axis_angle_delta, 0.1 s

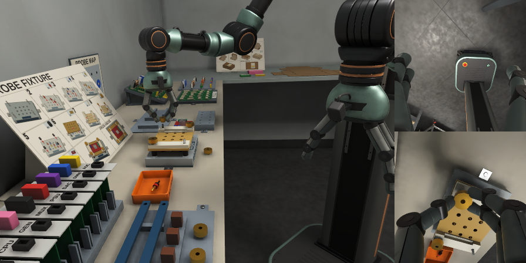R 534 -366 98, 0 0 -100, -96 29 0, 15, tips 0 -15 145, 12 18 146, -12 16 146. L 484 182 114, 0 0 -100, 0 -100 0, 126, tips 0 75 145, 12 -74 147, -12 -74 147. Base. Camera 941 364 348, -56 -75 -35, -79 61 -5

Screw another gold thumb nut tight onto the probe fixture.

right position: 0.2 0.0 -0.5; gripper: 0.0; thumb: 0.0 1.3 -0.6; index: 0.0 -1.2 -0.4; middle: 0.0 -1.1 -0.4
left position: 0.0 0.0 0.0; rotation: -0.45 -0.89 0.02 0.1
base: 0.0 0.0 0.0
